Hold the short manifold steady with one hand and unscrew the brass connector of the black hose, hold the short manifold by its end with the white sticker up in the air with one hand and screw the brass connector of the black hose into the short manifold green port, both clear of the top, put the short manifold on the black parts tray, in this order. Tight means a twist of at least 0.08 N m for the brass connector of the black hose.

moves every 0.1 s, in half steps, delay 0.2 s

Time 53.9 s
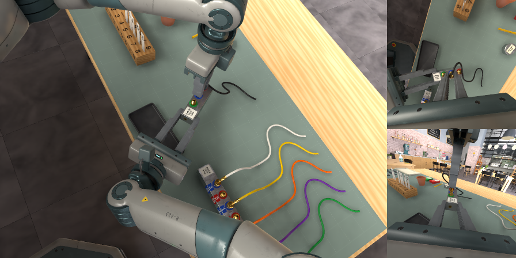C566 R519664330545527585588500453034e548600234 L524654342500600499551501586016e440597353

L494480489500516500500
L490484482500530500500
L488488477500542500500
L486494474500550500500
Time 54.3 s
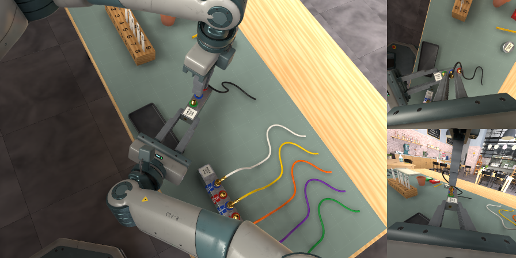C566 R519664330545527585588500453034e548600234 L523652341500600500557500582016e440596353

L485498472500552500500
L488502474500544500500
L491504480500534500500
L494504485500522500500
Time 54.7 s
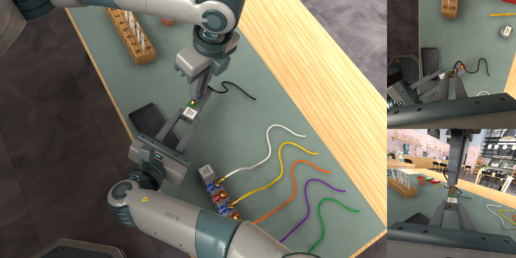C566 R519664330545527585588500453034e548600234 L521652337500600500578500562016e438596354

hold
hold
L498500496
hold
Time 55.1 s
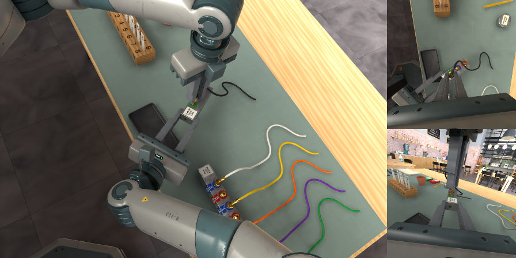C566 R519664330545527585588500453034e548600234 L521652336500600500583500556016e438597354

hold
hold
L501502497
L501506497
L503510496499500503500
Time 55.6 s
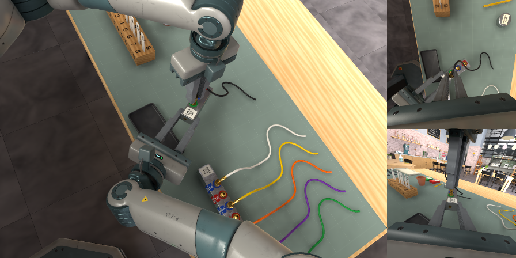C566 R519664330545527585588500453034e548600234 L520653336500600500583500556016e438597354

L501512497
L501512497
L499510498500500500500
hold
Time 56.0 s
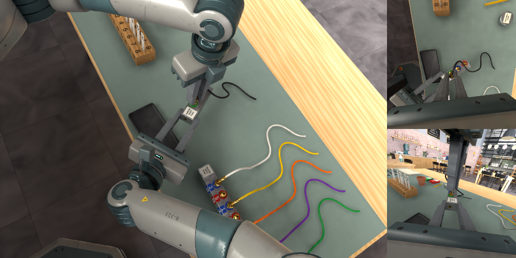C566 R519664330545527585588500453034e548600234 L521655336499600499583501556016e439598354

L500502496499508498500
L500500496499548498500e502498499
L500500496499594498500
L500500496501628497500
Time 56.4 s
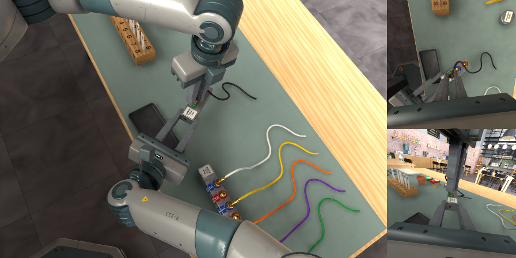C566 R519664330546527585588500453034e548600234 L521656336499600499586501551016e439599354

L498500496501646497500
L499500498499652498500e504504500
L499500498500654500500
L501498497500654500500
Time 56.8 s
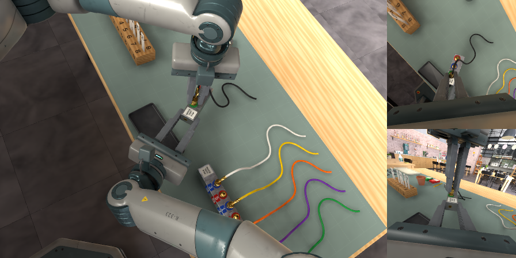C566 R519664330546527585588500453034e548600234 L521656336500600499598500479016e438599354

L500498496501656497500e506500499
L500498496499656498500
L498500496499656498500
L498498496500630500500
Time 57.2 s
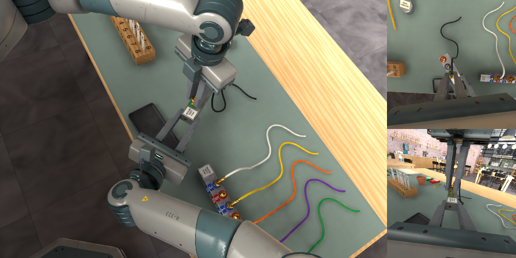C566 R519664330546527585588500453034e548600234 L521656336500600499539499408016e438598354

L500492496502584499500
L500490496
L500488496
hold
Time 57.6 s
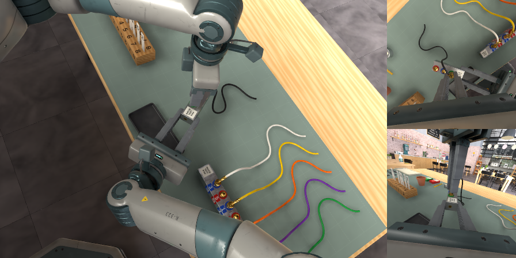C566 R519664330546526585588500453034e548600234 L521655336500600499495499400016e439599354

L499490498
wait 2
L501498497500500500510
L500502496500494500506
L500504496500454500500e504502500
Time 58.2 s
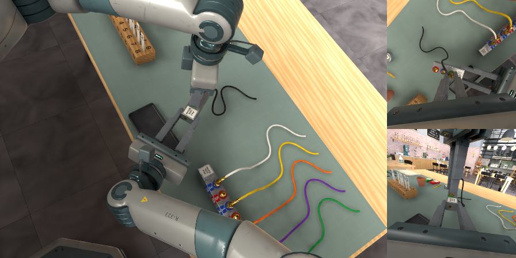C566 R519664330546526585588500453034e548600234 L521655336500600499493499400016e439599354

L498504496500408500500
L499502498501372502500
L499498498501354502500e504500500
L498498496501348502500
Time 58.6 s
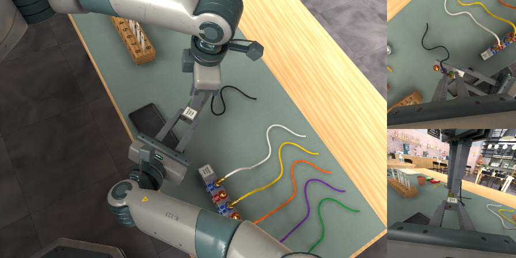C566 R519664330545527585588500453034e548600234 L521656336500600499530499405022e439599354

L498498496500346500500
L498498496500346500500e503500501
L499498498500344500500
L499498498501344502500
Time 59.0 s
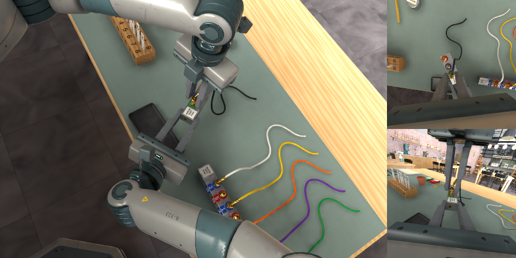C566 R519664330545527585588500453034e548600234 L521656336499600499586500450022e439599354

L500496496501344502500e504500500
L500498496501370502500
L500498496500416500500
L498498496500484500488
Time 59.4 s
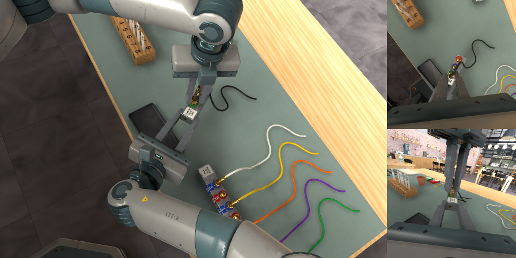C566 R519664330545527585588500453034e548600234 L521656336499600499595501532022e439598354

L499496498499556498500
L499496498499608498500e503500501
L499496498499638498500
L499496498499650498500
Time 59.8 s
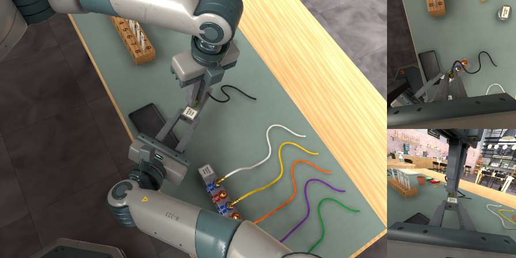C566 R519664330545527585588500453034e548600234 L521656336499600499593501538016e439599354

L501496497501652497500e504500500
L501496497501654497500
L501498497501654497500
L500496496502654499500
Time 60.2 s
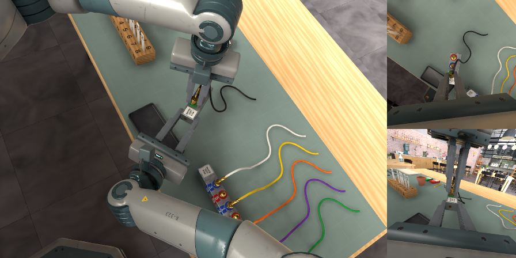C566 R519664330546527585588500453034e548600234 L521656336500600498586500450016e438598354

L498496496502654499500e504500500
L500496496500648500500
L501496497500608500500
L501496497500554500510
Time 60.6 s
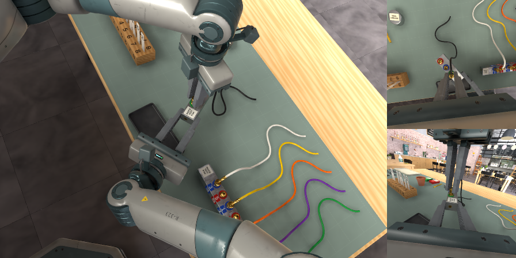C566 R519664330546526585588500452034e548600234 L521656336499600499530499405016e439599354

L501496497500480500506
L499496498502416499500e501500502
L498498496502374499500
L498498496501354502500e501500502
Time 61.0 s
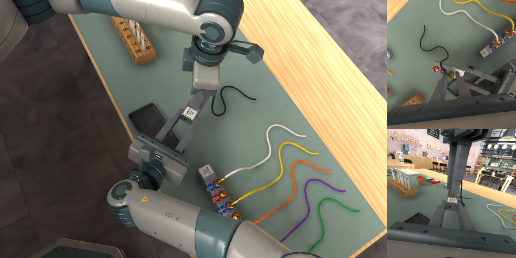C566 R519664330545527585588500453034e548600234 L521656336499600499513499401022e439599354

L498498496501348502500
L499498498501346502500
L499498498501346502500e503500501
L499498498500346500500
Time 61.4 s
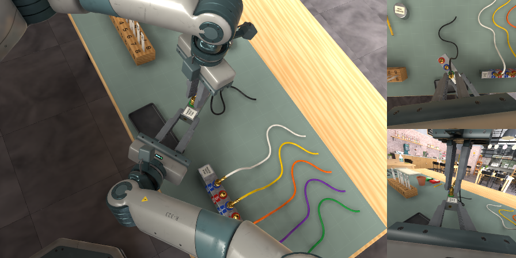C566 R519664330545527585588500453034e548600234 L521656336499600499574500433022e439599354

L498498496500346500500
L500496496501346502500e504500500
L500496496501370502500
L500496496501416502500
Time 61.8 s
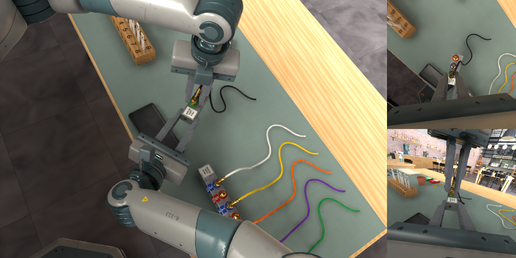C566 R519664330545527585588500453034e548600234 L521656336500600499599501512022e438599354

L498498496502484499488
L499498498501554497500
L499498498499608498500e503500501
L499498498499638498500
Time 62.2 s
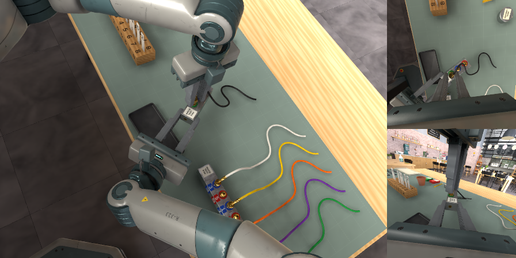C566 R519664330545527585588500453034e548600234 L521656336499600499587501550015e439598354

L501498497500650500500
L500498496499652498500
L500496496501654497500e504500500
L498498496501654497500
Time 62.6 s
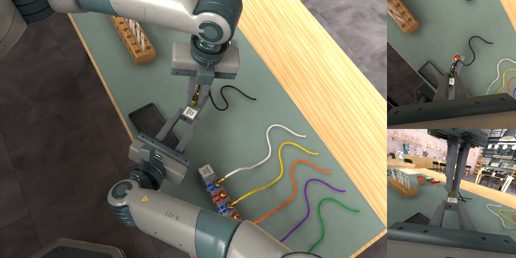C566 R519664330545527585588500453034e548600234 L521656336499600499598500479016e439599354

L499496498501656497500
L499498498500654500500
L501496497500648500500e509500500
L501498497502608499500
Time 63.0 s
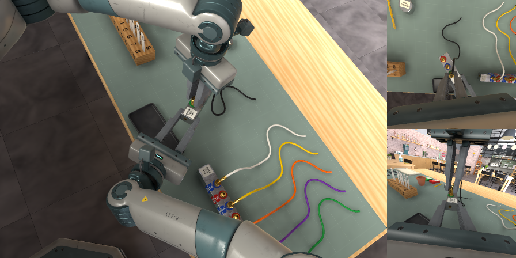C566 R519664330546527585588500453034e548600234 L521656336500600498539499408016e438599354

L500496496502554499510
L500496496502478499506
L498496496500416500500
L499498498501374502500e504502500
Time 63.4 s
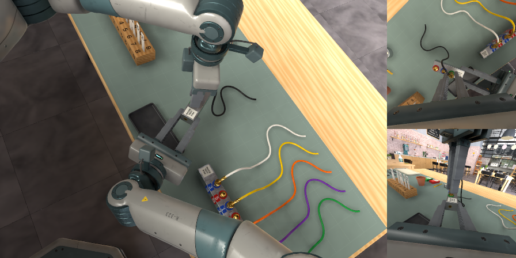C566 R519664330545527585588500453034e548600234 L521656336499600499497499400026e439598354

L499498498501356502500
L499498498501348502500
L500498496501346502500e503500501
L498498496501346502500
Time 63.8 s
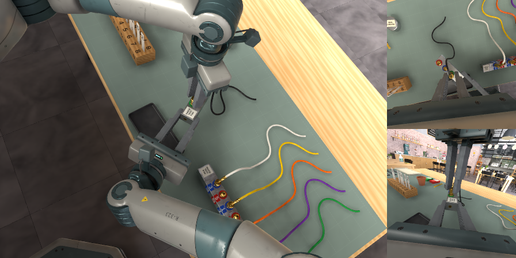C566 R519664330545527585588500453034e548600234 L521656336499600499558500419022e439599354

L498498496501346502500
L499496498501346502500e503500501
L501496497503346501500
L501496497502370499500
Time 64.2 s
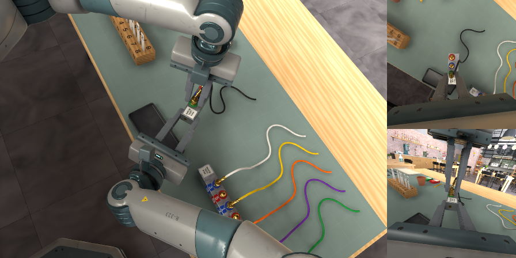C566 R519664330545527585588500453034e548600234 L521656336499600499600501501022e439599354

L500498496502416499500
L498498496
hold
L499498498500496500500
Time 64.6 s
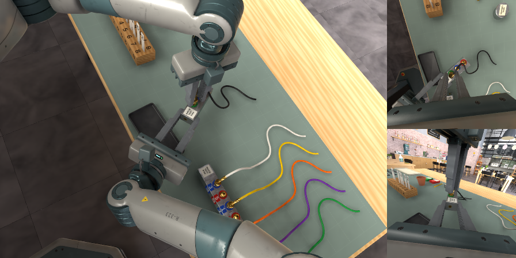C566 R519664330545527585588500453034e548600234 L521656336500600499585501553022e439599354

hold
hold
L498498496500548500488e504498500
L498498496500594500500
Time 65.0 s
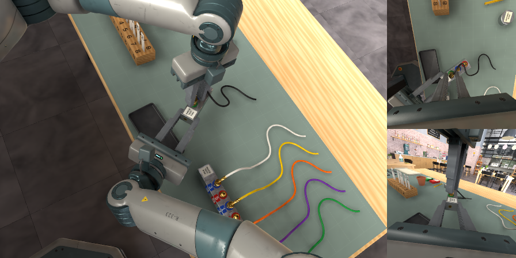C566 R519664330545527585588500453034e548600234 L521656336500600499583501556022e439599354

L498498496499632498500
L498498496499646498500
L498498496499652498500e503500501
L498498496500654500492
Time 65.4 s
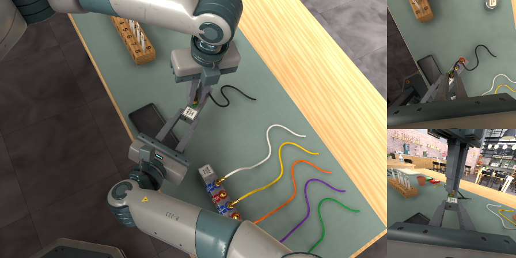C566 R519664330545527585588500453034e548600234 L521656336500600499599500510016e438599354

L498498496500656500500
L498498496502656499500
L501498497502654499500e506502499
L499498498500654500500
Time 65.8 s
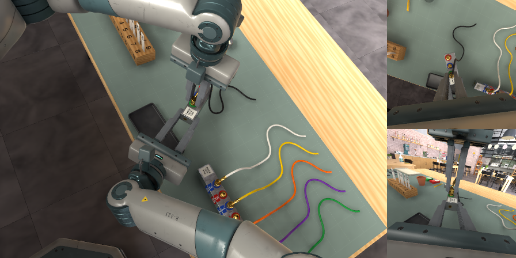C566 R519664330545527585588500453034e548600234 L521656336500600498573499432015e438599354

L499498498500630500500
L498496496500584500500
L498496496502516499510
L498498496502446499506e503498501
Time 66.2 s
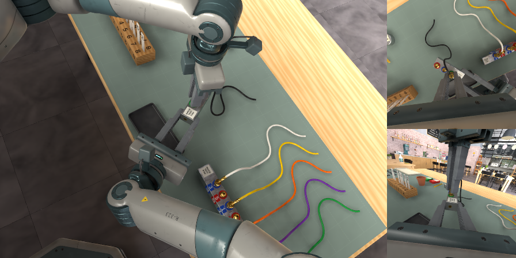C566 R519664330545527585588500453034e548600234 L521656336499600499504499400015e438599354

L500498496501392502500
L501498497501362502500
L501496497501350502500e504500500
L499496498501346502500
